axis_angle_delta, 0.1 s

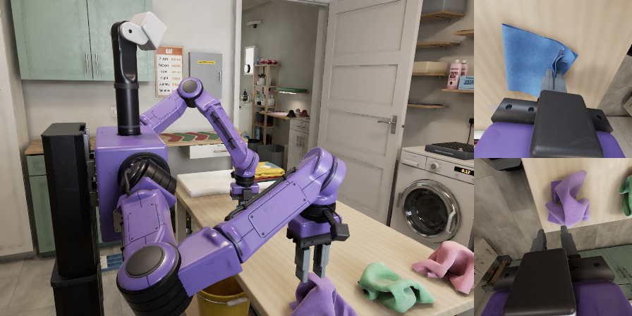R 353 -480 980, 0 1 -100, 100 3 0, 31. L 427 33 870, 0 0 -100, -99 15 0, 6. Base. Camera -8 -959 1357, 37 90 -24, 93 -37 2

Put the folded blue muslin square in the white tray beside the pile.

right position: -0.1 0.0 0.0
left position: 0.4 0.0 2.1; gripper: 0.2
base: 0.0 0.0 0.0
